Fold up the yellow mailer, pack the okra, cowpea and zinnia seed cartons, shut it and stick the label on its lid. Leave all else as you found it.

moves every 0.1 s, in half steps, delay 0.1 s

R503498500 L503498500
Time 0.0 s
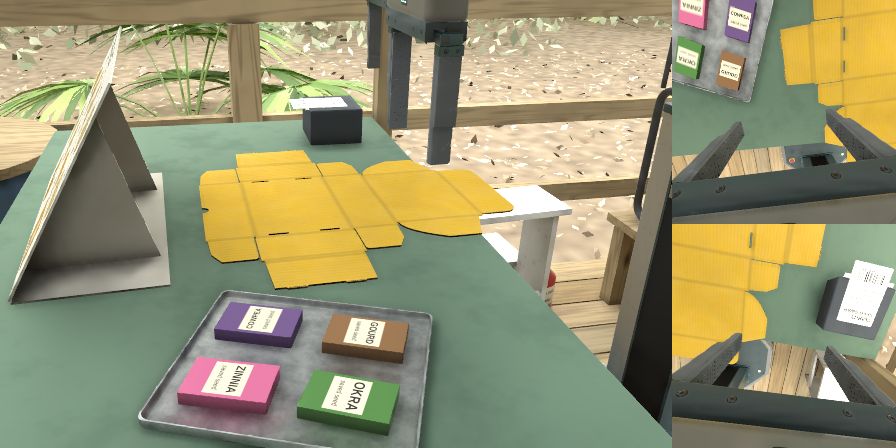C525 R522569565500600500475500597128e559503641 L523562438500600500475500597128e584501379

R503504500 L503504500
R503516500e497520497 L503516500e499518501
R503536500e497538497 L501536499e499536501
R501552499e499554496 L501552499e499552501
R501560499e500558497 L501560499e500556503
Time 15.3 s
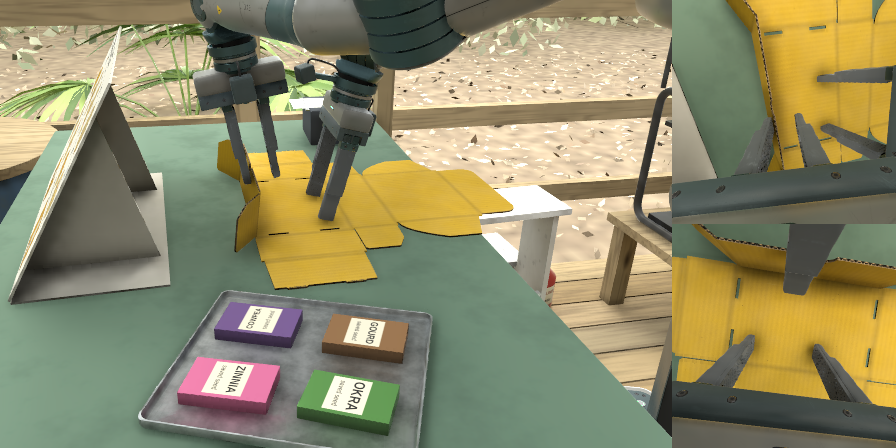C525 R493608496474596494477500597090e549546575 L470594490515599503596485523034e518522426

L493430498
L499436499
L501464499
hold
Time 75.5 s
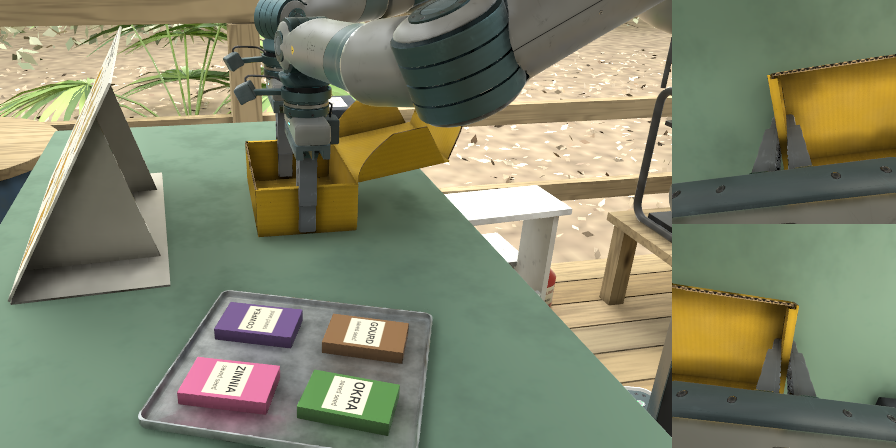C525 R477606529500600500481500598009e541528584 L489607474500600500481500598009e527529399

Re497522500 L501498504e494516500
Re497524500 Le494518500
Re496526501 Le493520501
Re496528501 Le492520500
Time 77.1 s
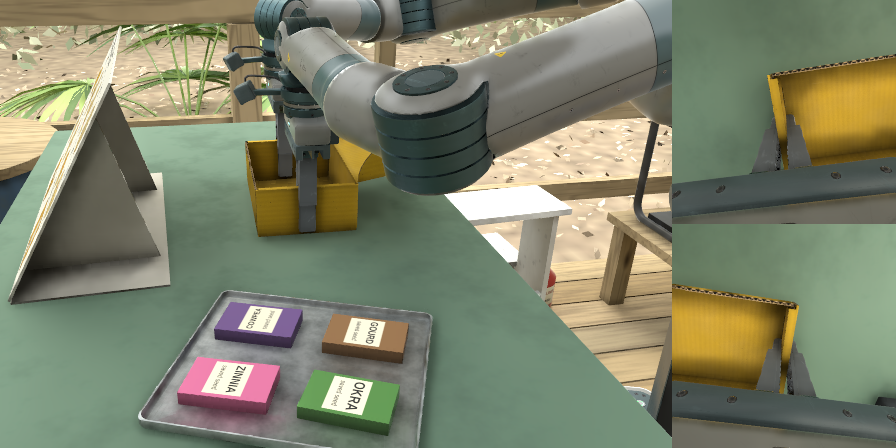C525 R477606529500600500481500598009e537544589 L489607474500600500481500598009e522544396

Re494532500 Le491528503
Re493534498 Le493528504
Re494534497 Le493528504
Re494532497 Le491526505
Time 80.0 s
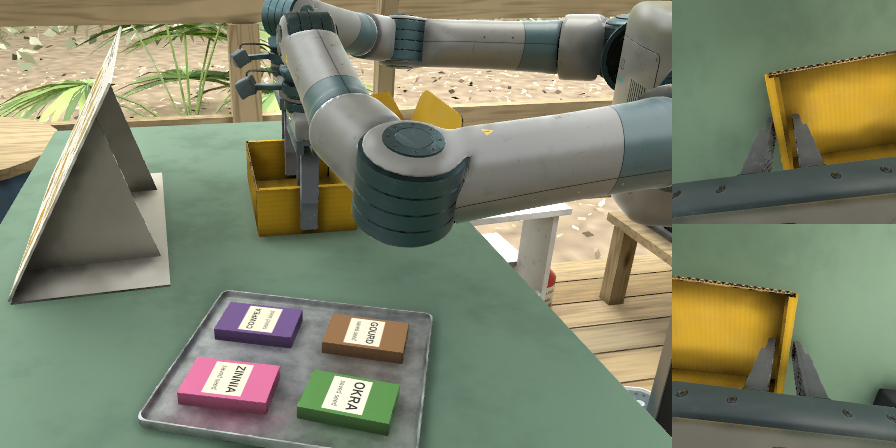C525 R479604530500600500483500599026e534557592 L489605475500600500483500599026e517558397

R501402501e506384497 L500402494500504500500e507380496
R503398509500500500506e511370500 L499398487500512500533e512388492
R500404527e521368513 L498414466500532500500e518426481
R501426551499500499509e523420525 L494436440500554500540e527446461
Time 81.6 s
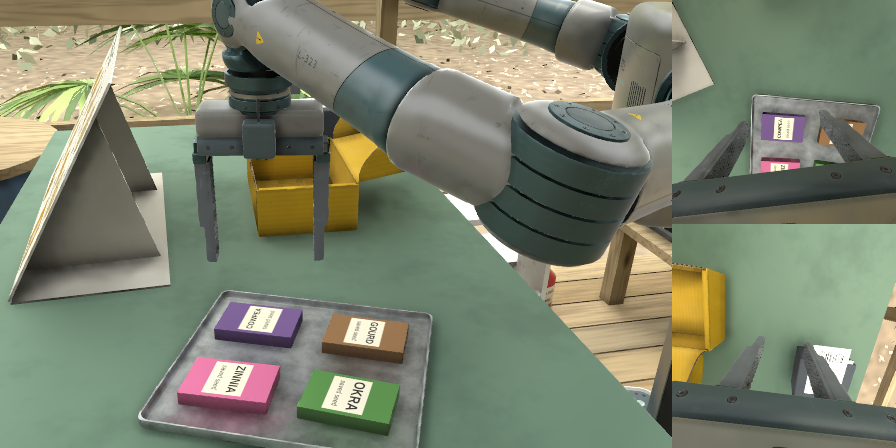C525 R478577567500600500483500599060e547531613 L479590415500600501600500498108e541544362

R503500503 L497504467499530501500
L499500487
hold
hold
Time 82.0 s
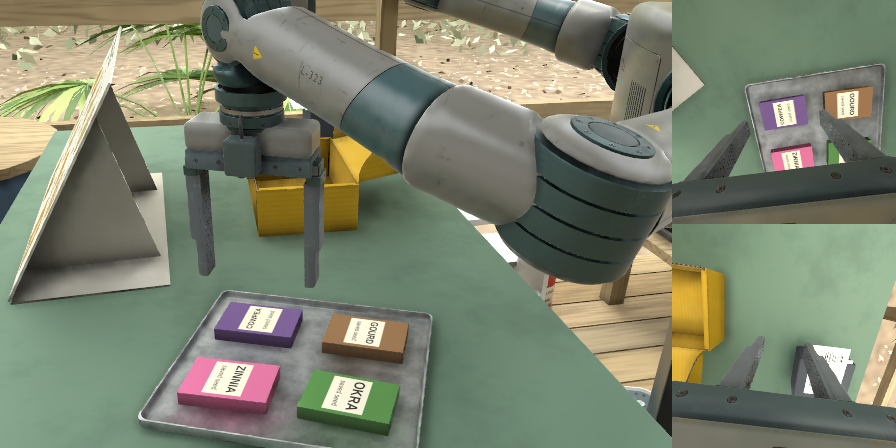C525 R478577567500600500483500599060e547531613 L478591408500600500598500480108e544545358

L501498501
hold
hold
hold
R504498502 L503496503
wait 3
L504508499500498500497
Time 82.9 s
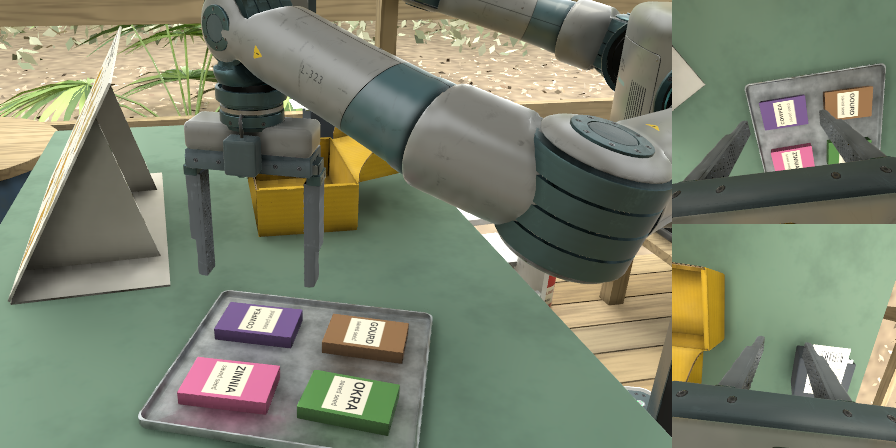C525 R478577567500600500483500599060e547531613 L478591409500600500598500480108e544545358

L506522497
L509542495e503516494
L510558493499498499500e509518492
L509562495
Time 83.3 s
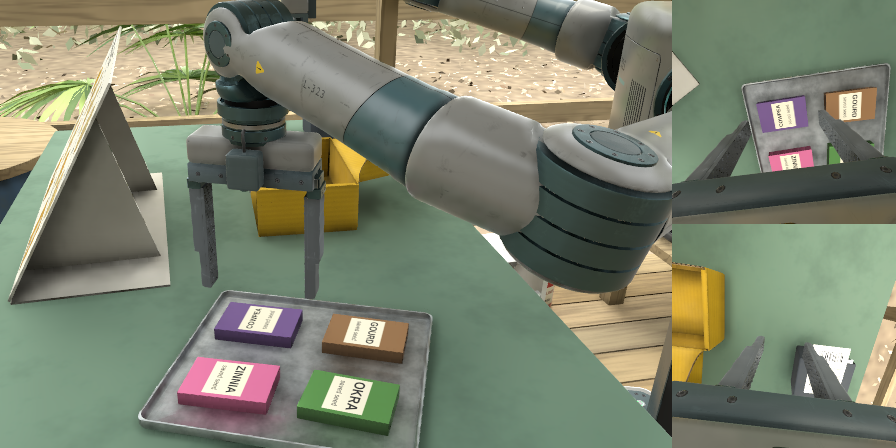C525 R478577567500600500483500599060e547531613 L479596408500600500598500481105e544547357

L506558497
L501542501
L503530500
hold
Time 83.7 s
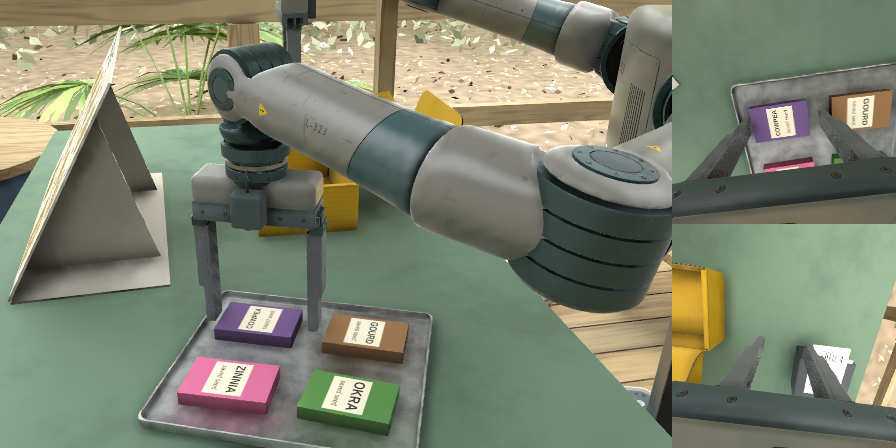C525 R478577567500600500483500599060e547531613 L479606407501600499598499482105e546550356

hold
R501498501 L501500501
L501498501500500500471
hold
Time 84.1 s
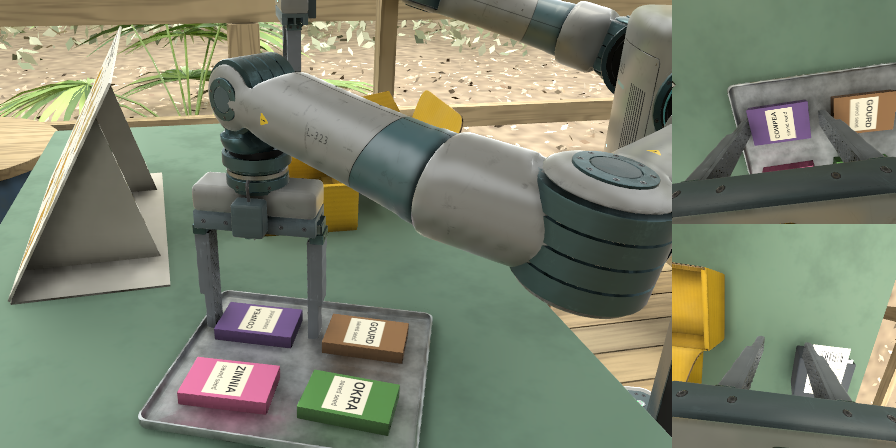C525 R478577567500600500483500599060e547531613 L479607407501600500598499482105e546551356

hold
hold
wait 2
L503484503
L503470503
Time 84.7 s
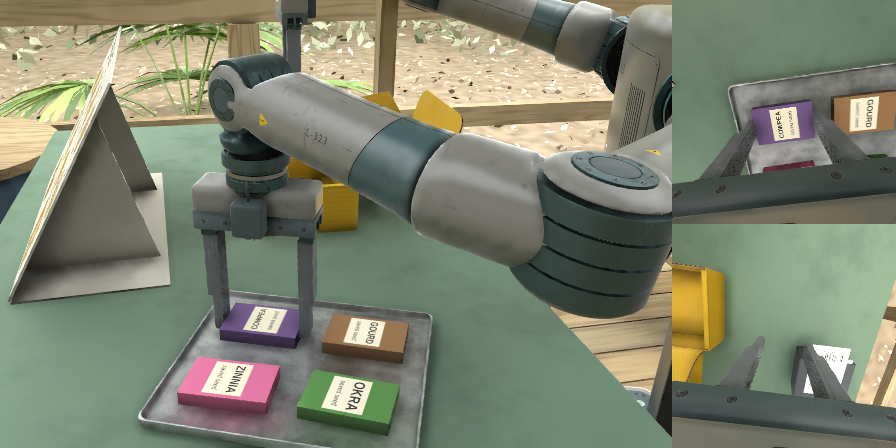C525 R478577567500600500483500599060e547531612 L479607407501600500598499482086e546551356

L503444509
L502424520501498501500
L502420555500494500500
L504428592500490500500
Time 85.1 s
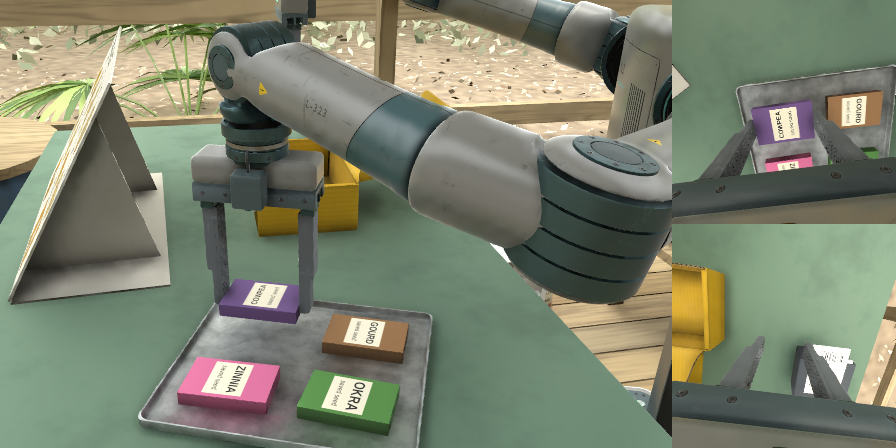C525 R478577567500600500483500599060e547531612 L479598409500600500598500483086e545548357

L504442625500488500500e438468569
L505448643500486500500e432464583
L505452652500486500500e433452592
L504454654500484500500e437442600
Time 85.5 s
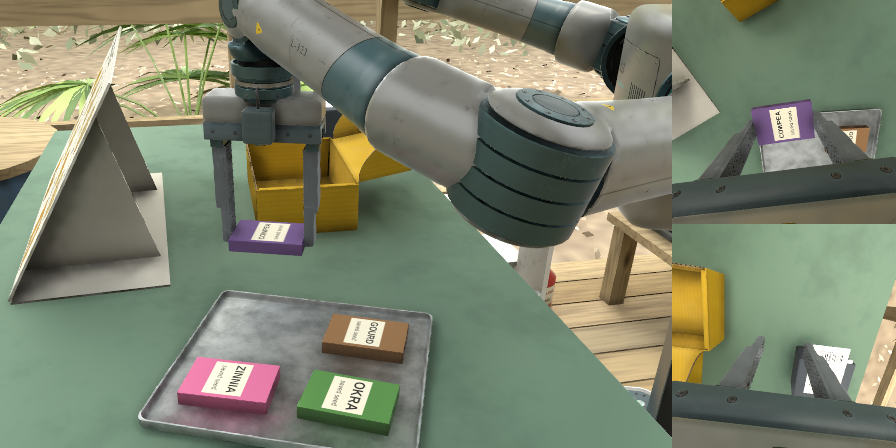C525 R478577567500600500483500599060e547531613 L480588430500600500600500490086e536543367

L504460654501484501500e441446604
L504468654501486501500e442458611
L506482656501486501500
L504492657501486501500
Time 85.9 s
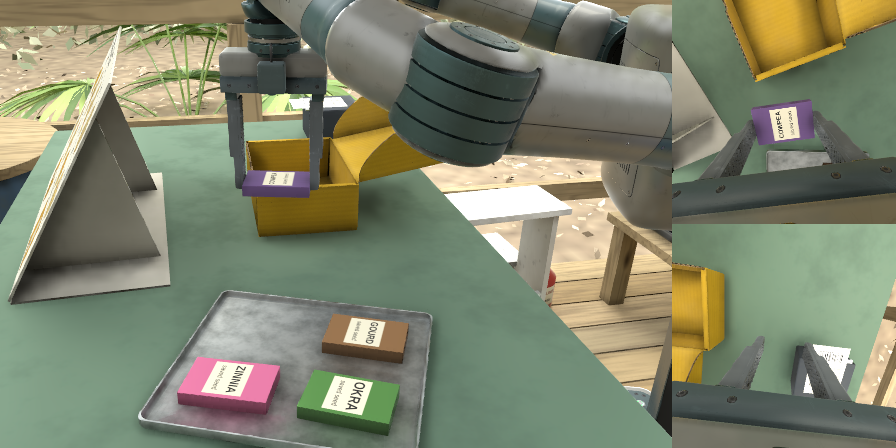C525 R478577567500600500483500599060e547531613 L480582457500600500600500499086e526533384

L504500657501486501500
L504502657501486501500e459490632
L506502659501486501500e465490636
L504502657501486501500e472490641
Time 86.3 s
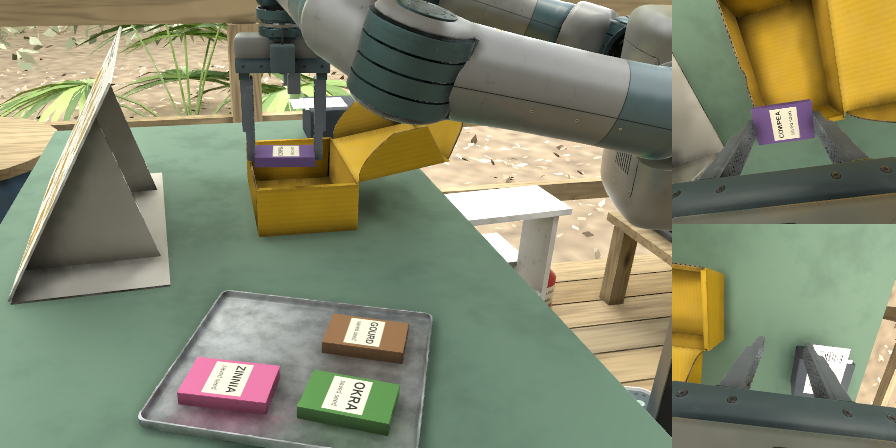C525 R478577567500600500483500599060e547531613 L481582484500600500600500508086e517531406

L504502654501488501500e479494642
L505502643501488501500e488498634
L504502613501490501500e495500609
L503500579
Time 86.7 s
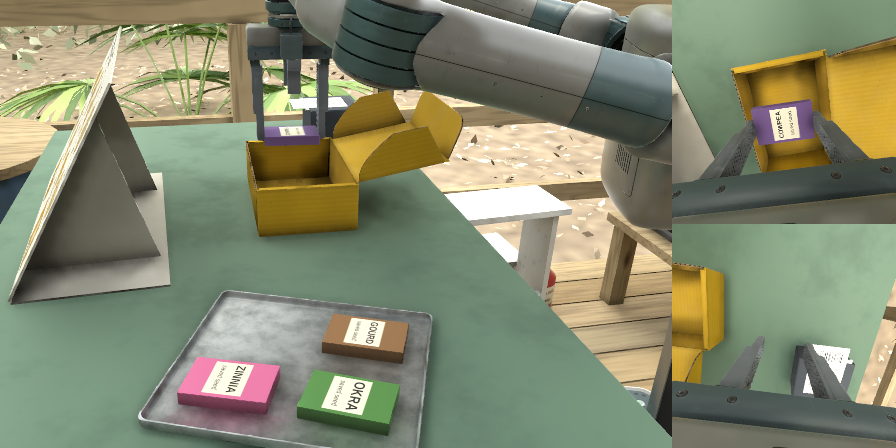C525 R478577567500600500483500599060e547531613 L481583510500600499599500516086e514529430

L501498540
L501498516501498501500
hold
hold
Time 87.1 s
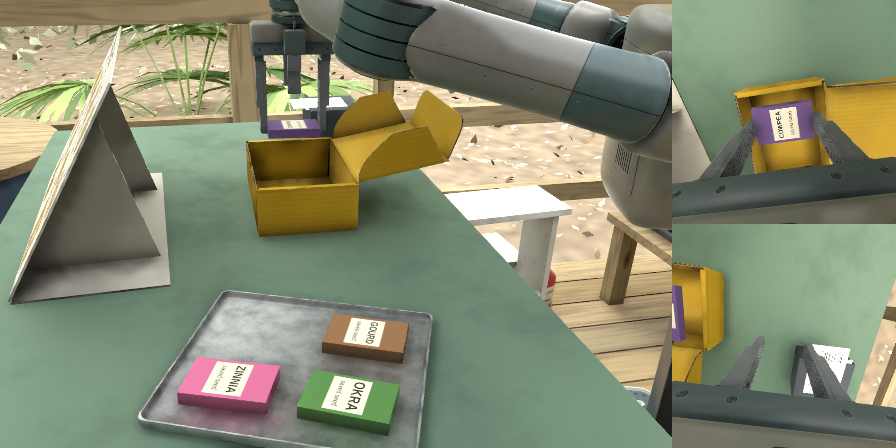C525 R478577567500600500483500599060e547531613 L481583518500600500598500518086e514528440

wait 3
L503498494
L504498493
hold
hold
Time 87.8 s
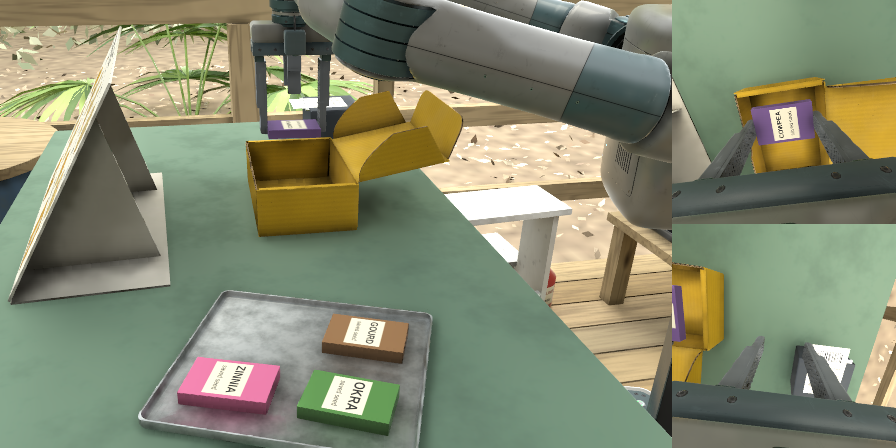C525 R478577567500600500483500599060e547531613 L481583518500600500598500518086e513528440

hold
L501508499
L501520499
L501544499
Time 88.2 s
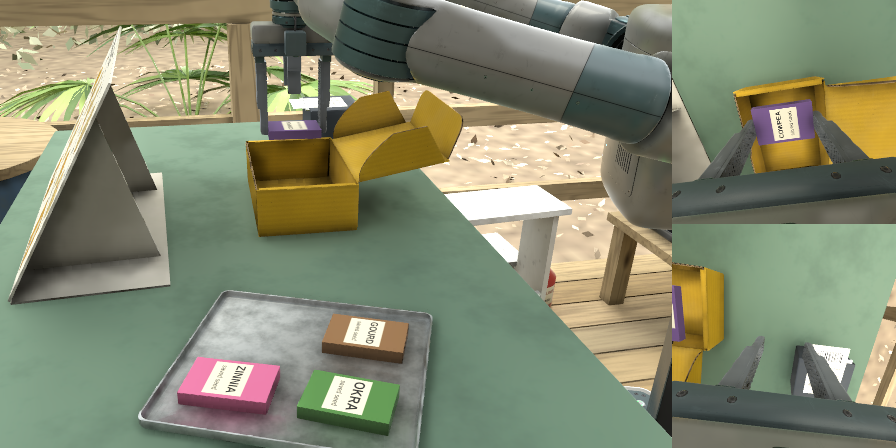C525 R478577567500600500483500599060e547531613 L482584517500600500598500518086e513529439

L500564500501502499500
L500584500
L500588500e492552494
L501582499
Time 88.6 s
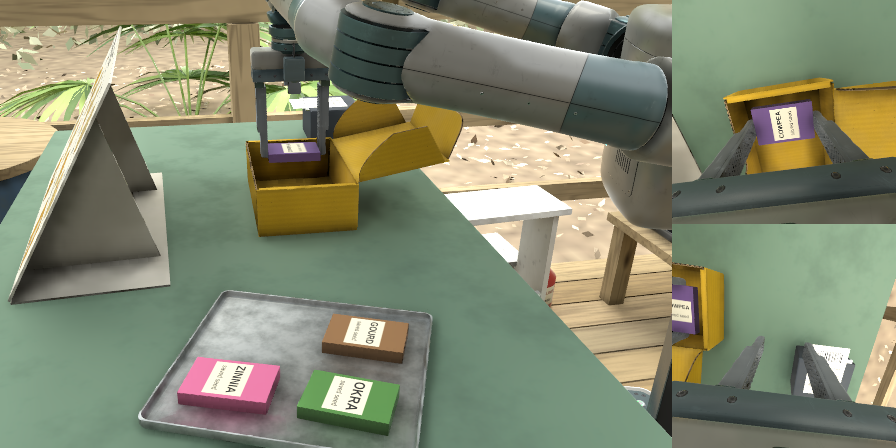C525 R478577567500600500483500599060e547531613 L481595518500600500598500517086e512535439

L503566497
L504544499
L503528497500500500514
L501512499
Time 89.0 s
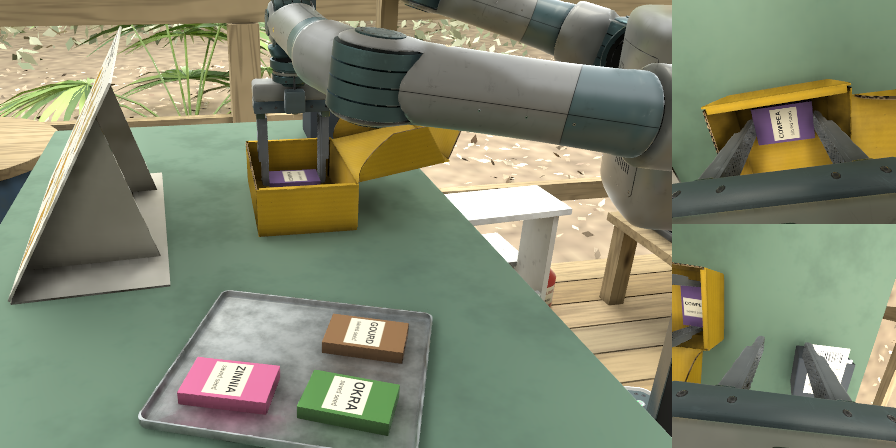C525 R478577567500600500483500599060e547531613 L481607517500600500599500517086e511542437

hold
hold
L501496499
L501484499
L501466499
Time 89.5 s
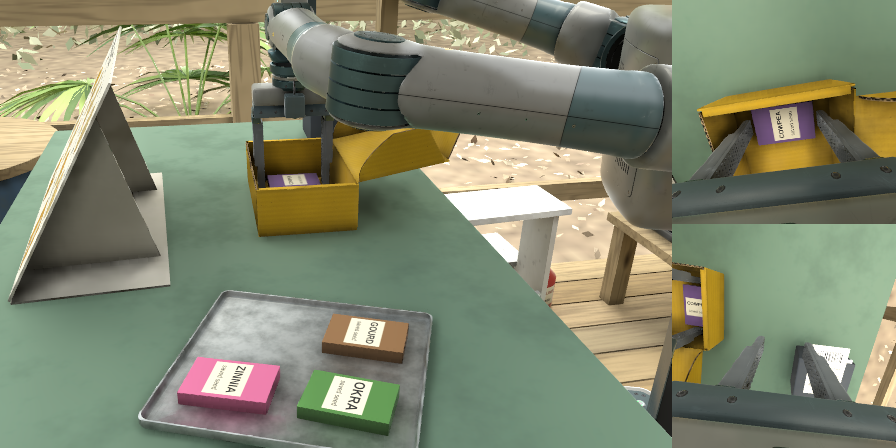C525 R478577567500600500483500599060e547531613 L481608517500600500599500517100e511543438

L501436499
L503410497
L503396492e511440503
L506396480499502501500
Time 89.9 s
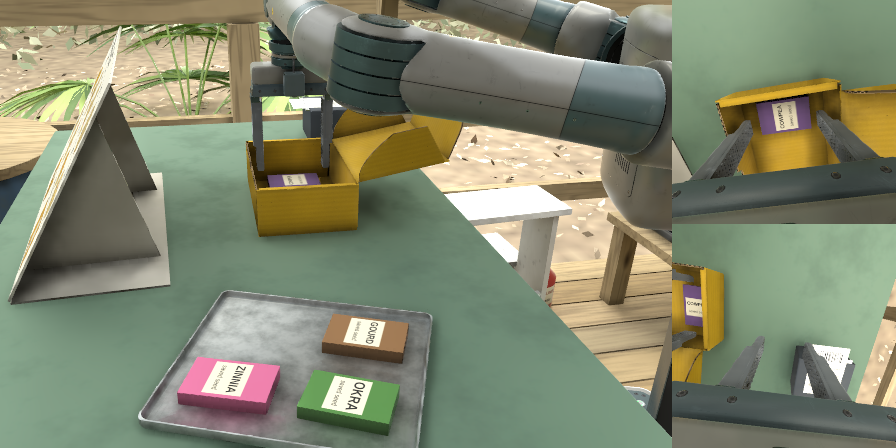C525 R478577567500600500483500599060e547531613 L481597517500600500598500517100e511538438

L512418442496504501500
L518442404493508501500
L522470368492510500500
L525484348489510500500e516494379
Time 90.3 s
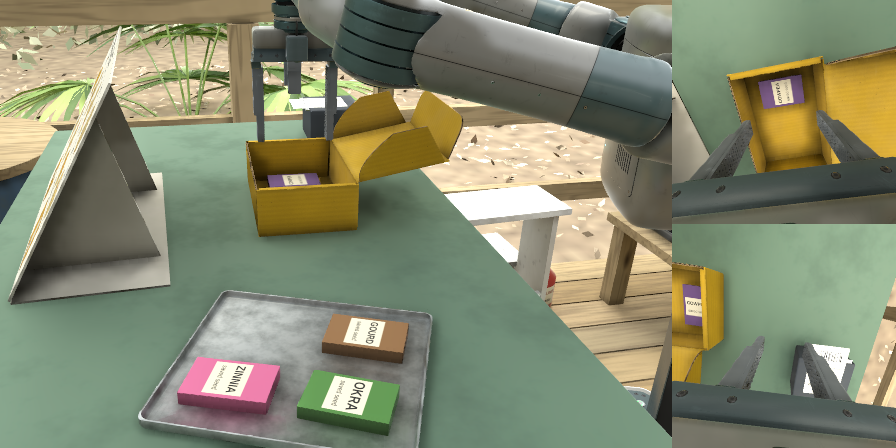C525 R478577568500600500483500599060e547531613 L483583507499600498599501514100e513529432

L525492340487510498500e526486372
L528494337486512500500e536472374
L528494337486512500500e543476376
L528496337486512500500e548484376
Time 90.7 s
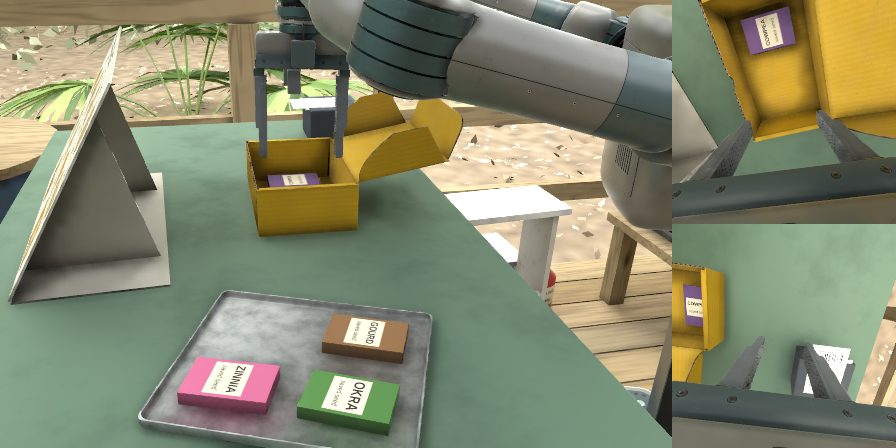C525 R478577567500600500483500599060e547531613 L487582480498600491600502507100e517526410

L527498338486512500500e555480383
L527504338486512500500e559486387
L527508338485514498500e562496390
L527514338483514499500e566502395
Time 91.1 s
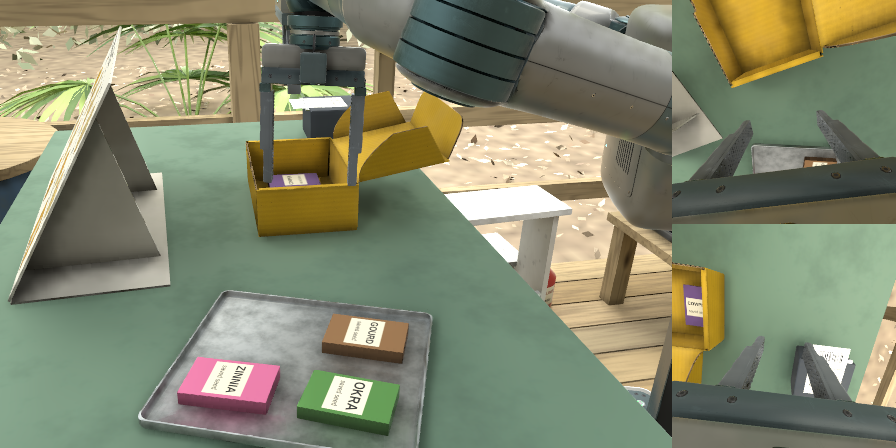C525 R478577567500600500483500599060e547531613 L491582452497599484600503500100e527522388

L527516338483516499500e571500401
L528518340483516499500e574508404
L527518341483516499500e574522406
L527518341482516501500e575536408
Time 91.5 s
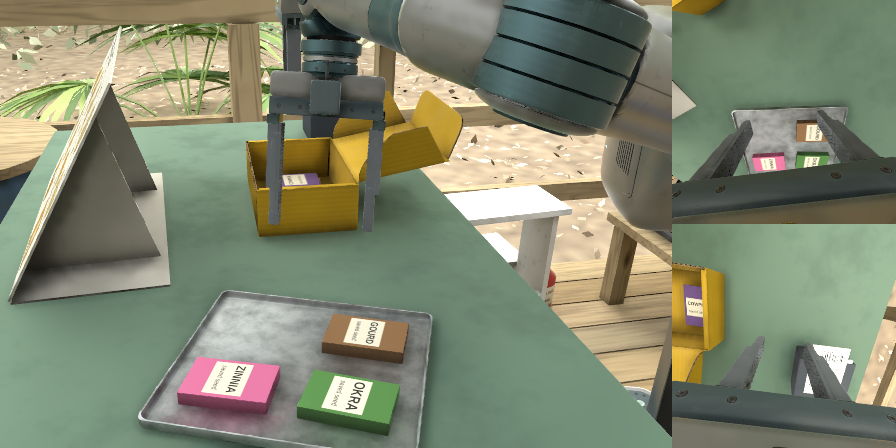C525 R478577567500600500483500599060e547532612 L496585424495597475599503490100e540522369

L527518341482516501500e578540414
L527516341482514501500e584544417
L527516347482514501500e585546424
L525516357484514501500e582546435
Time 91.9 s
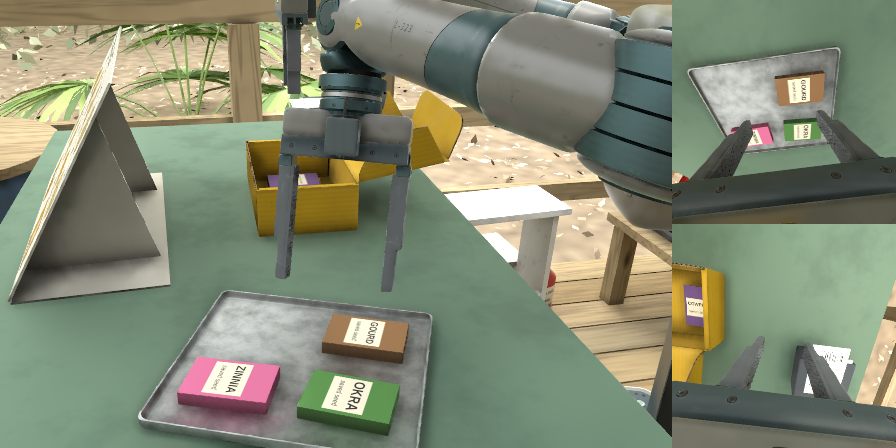C525 R478577567500600500483500599060e547531612 L500589396492594466598502481100e554529353

L520512386487512501500
L513506420490508501500
L507502458
hold
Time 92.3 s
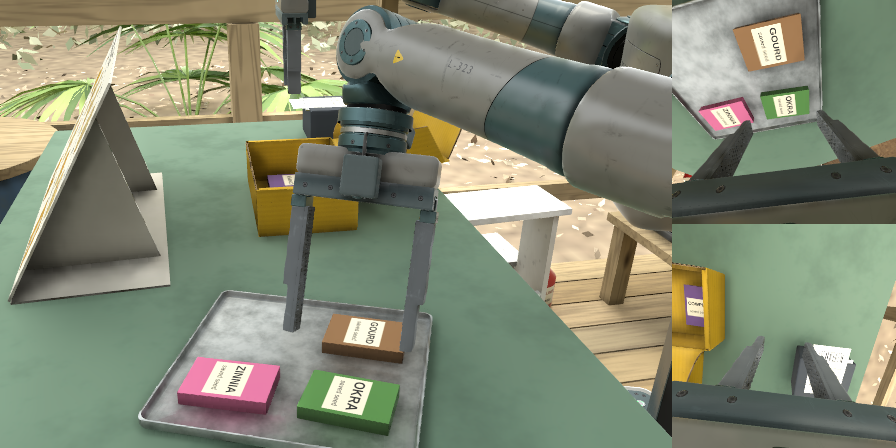C525 R478577567500600500483500599060e547531612 L502591377489591461596501474100e568536343

L503498497497500500500
hold
hold
hold
hold
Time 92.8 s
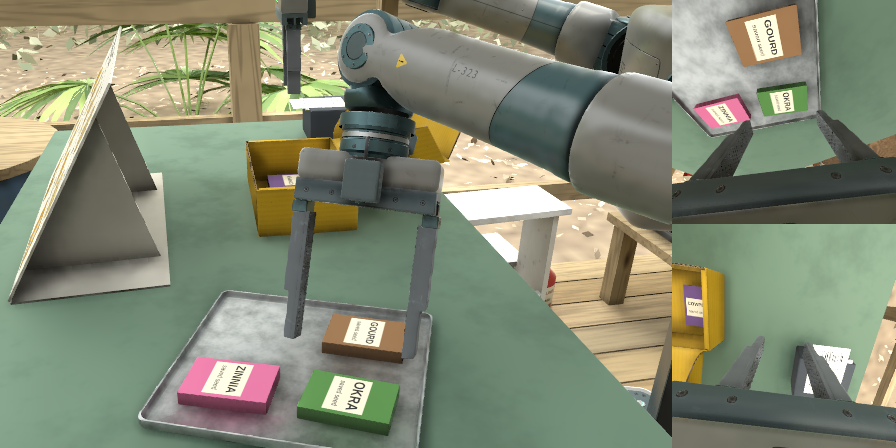C525 R478577567500600500483500599060e547531612 L503591376489591459596500474100e569537342

L501496504
L500496506
hold
hold
hold
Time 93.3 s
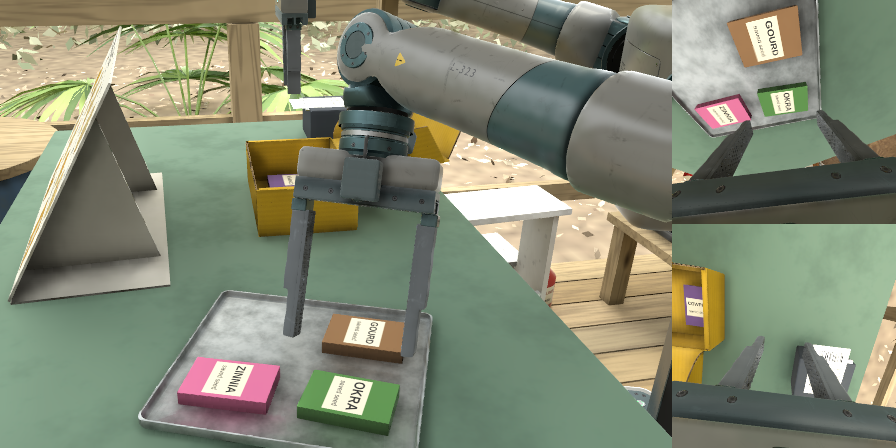C525 R478577567500600500483500599060e547531612 L502591377489591459596500474100e568537342

L503516497
L503538494500500500503
L504560493
L503570494
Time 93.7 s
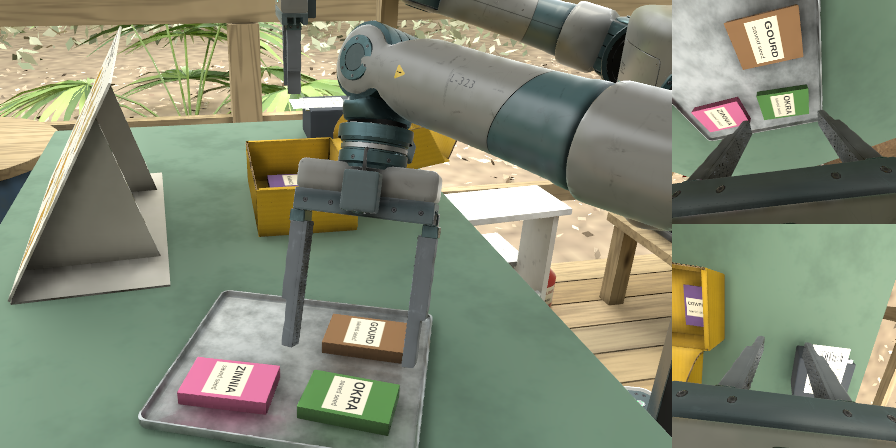C525 R478577567500600500483500599060e547531612 L502595376489591460596500474103e568538342

L503562497
L503548500
L503526503
hold
